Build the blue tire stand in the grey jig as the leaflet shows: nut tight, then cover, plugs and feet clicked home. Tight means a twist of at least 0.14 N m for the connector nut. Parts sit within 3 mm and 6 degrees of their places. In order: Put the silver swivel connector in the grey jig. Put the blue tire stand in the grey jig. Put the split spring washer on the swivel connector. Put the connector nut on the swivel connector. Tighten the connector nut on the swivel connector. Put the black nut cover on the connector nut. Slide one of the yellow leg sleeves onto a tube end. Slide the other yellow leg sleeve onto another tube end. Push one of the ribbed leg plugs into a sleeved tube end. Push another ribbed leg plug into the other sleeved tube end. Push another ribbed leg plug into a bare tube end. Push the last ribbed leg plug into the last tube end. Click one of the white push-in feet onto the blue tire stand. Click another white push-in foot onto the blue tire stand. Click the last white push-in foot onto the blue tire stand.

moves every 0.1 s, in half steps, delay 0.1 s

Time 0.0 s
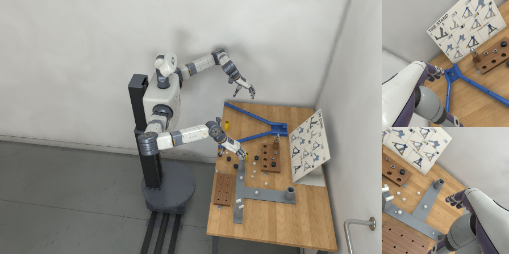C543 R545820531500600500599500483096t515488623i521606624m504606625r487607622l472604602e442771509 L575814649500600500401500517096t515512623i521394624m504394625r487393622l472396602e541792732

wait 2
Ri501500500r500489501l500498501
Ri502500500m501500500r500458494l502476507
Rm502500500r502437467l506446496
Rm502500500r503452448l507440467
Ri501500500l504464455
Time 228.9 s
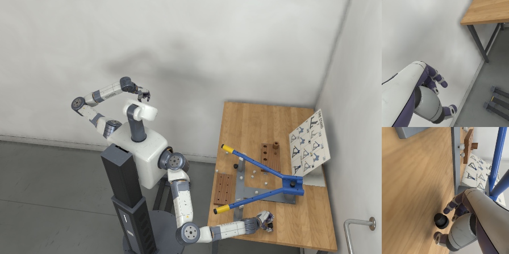C543 R597896469574567488515500599025t515520624i515575625m506543574r490540566l479540559e485839429 L414830660500600500432500427024t515481624i515426625m506457574r490460566l479461560e321812631

Rt500504500i500495500e501504502
R500500500500498500500t500504500i500495500
Rt500503500i500495500
Rt500503500i500495500
Rt500503500i500495500
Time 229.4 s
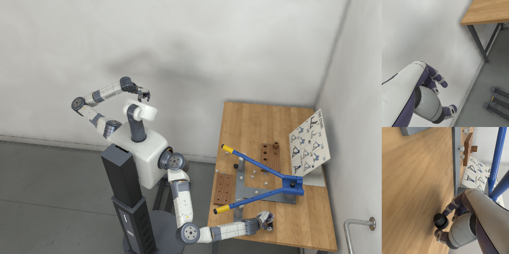C543 R598895470574566490513500599015t515525624i515567626m506543574r490540566l479540559e485839429 L414830660500600500432500427024t515481624i515426625m506457574r490460566l479461560e321812631

Rt500503500i500494500
Rt500501500i500497499
Rt500506499i501493498m500500499r500500499l500500499
Rt501512497i502489496m500500497r500500497l500500497
Rt501513497i502488497l501500497
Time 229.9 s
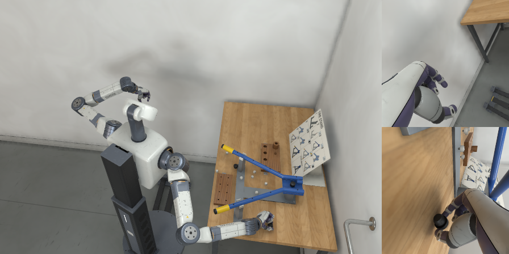C543 R598895469574566490513500599013t515526624i516564625m506543572r490540564l478540558e485839429 L414830660500600500432500427024t515481624i515426625m506457574r490460566l479461560e321812631

Rt501514497i501488497m500500497r500500497
Rm500500497r500500497l501501498
Rm500500497l500500498
Ri502487496m500500497r500500497l500500498
hold
Rm500500497r500501497l500501498
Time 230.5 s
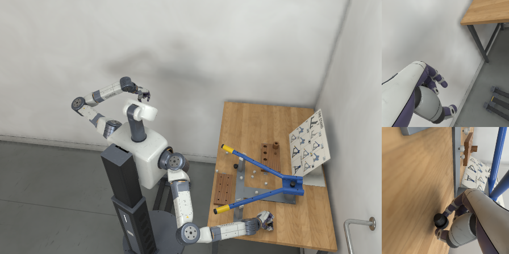C543 R598895469574566490513500599012t515527624i515564625m506543567r490540559l479540554e485839429 L414830660500600500432500427024t515481624i515426625m506457574r490460566l479461560e321812631

R500494500e501488496
R499472502e502460485
R500446506m500501498r500501499l500501499e511434478
R510418514e521416478
R525400522499502502500e539402483
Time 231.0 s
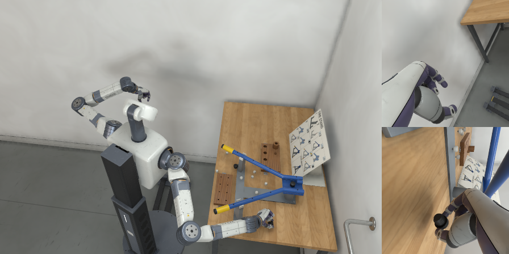C543 R598886470574566490513500599013t515527624i515564625m506544563r490541557l478542552e488829426 L414830660500600500432500427024t515481624i515426625m506457574r490460566l479461560e321812631

R541390528493504512500m500501499r500501499l500500499e569372493
R552390531487506522500e590356510 Le500498500
R560392537483510528500e599364529
R566398538481512530500e599398543
R571402540485512529500
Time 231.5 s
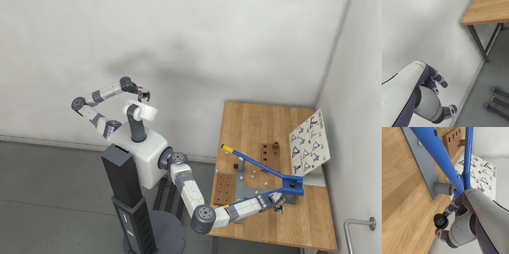C543 R610860478561576478518514597013t515527624i515564625m506545562r490542556l478542551e508799429 L414830660500600500432500427024t515481624i515426625m506457574r490460566l479461560e321812631

R577408539489510526500
R588420542494508522500
R599444543498506517500
R604482546507504510500
R606516545512502505500
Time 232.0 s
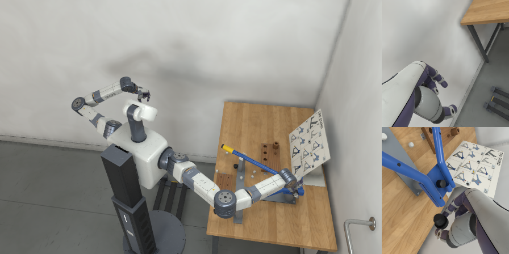C543 R631845488545585472520520596013t515527624i515564625m506545562r490542556l478542551e533799446 L414830660500600500432500427024t515481624i515426625m506457574r490460566l479461560e321812631

R601546541516498500500
R591566537519496495500
R577578531518494491500
R556574528518494489500
R525558522514496490500
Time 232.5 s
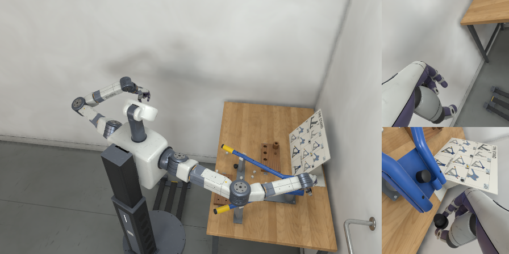C543 R651860498547587487517505598013t515527624i515564625m506545562r490542556l478542551e548809465 L414830660500600500432500427024t515481624i515426625m506457574r490460566l479461560e321812631

R500538515510498491500
R491518505
hold
hold
hold
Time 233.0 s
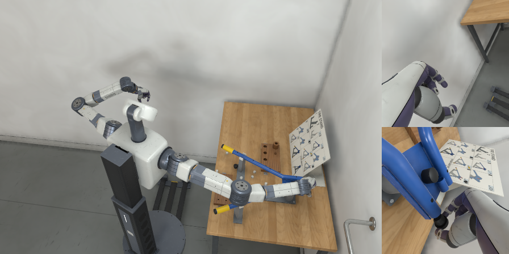C543 R651865500550586491517500599013t515527624i515564625m506545562r490542556l478542551e547809464 L414830660500600500432500427024t515481624i515426625m506457574r490460566l479461560e321812631

hold
hold
R500498500
hold
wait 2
R491498505
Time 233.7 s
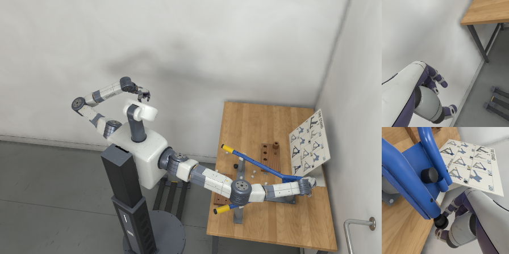C543 R651865500550586491517500599013t515527624i515564625m506545562r490542556l478542551e547809464 L414830660500600500432500427024t515481624i515426625m506457574r490460566l479461560e321812631

R479498508t502523492i504478492m500500502r500501501l501500501
R475500507t503536484i506466483
R478500504t504541480i507461479m500500501
R488500501t505541480i507460478m500500499r499500499
R494500502i507459478
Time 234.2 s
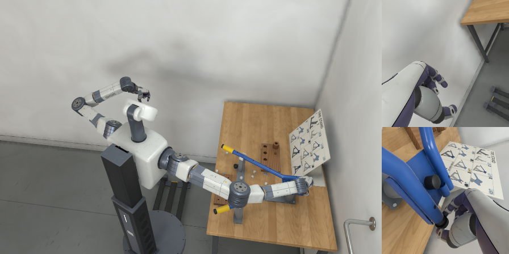C543 R647865501550586491517500599011t514529624i516565625m506545564r490543557l478542552e545807459 L414830660500600500432500427024t515481624i515426625m506457574r490460566l479461560e321812631

Rl500500499
hold
hold
R492500502
R483500505
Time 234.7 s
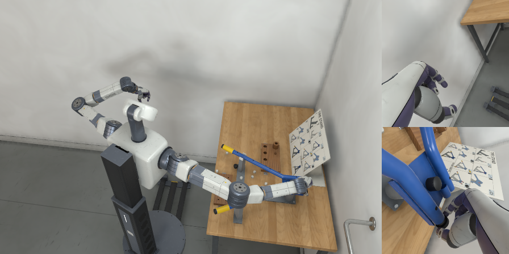C543 R646865502550586491517500599011t514529624i515565625m506545563r490543556l478542551e544806459 L414830660500600500432500427024t515481624i515426625m506457574r490460566l479461560e321812631

R476498504
R474498505
R475498507
R474498509t509539481
hold
